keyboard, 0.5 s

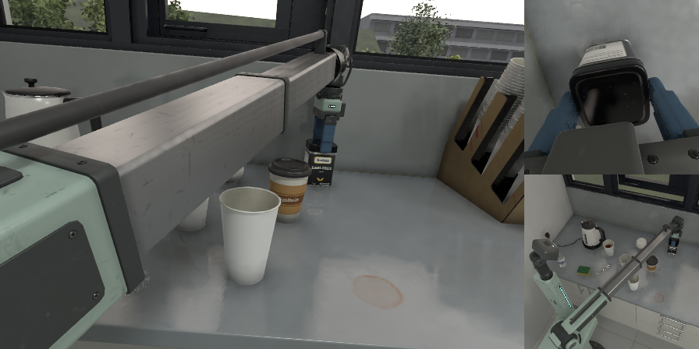R 178 198 844, 0 100 0, 7 0 -100, 81. Camera 312, 2 34 94, 100 -7 0

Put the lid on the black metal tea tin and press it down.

> f3 x10
